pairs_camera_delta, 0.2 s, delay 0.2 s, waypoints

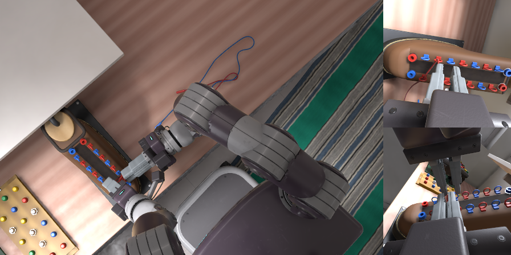R -165 123 1255, -79 61 0, -47 -61 -64, 6. L -207 151 1246, -61 -30 74, -46 -62 -63, 16. Base. Camera 2266, 0 -12 -99

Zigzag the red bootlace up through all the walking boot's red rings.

R: position x=+1 y=-30 z=+14 rotation rx=-0.5 ry=-0.7 rz=-0.7 grip=-6 | L: position x=+0 y=-15 z=+6 rotation rx=-1.4 ry=-2.3 rz=-2.7 | base forward=-1 left=+0 turn_left=+0.0
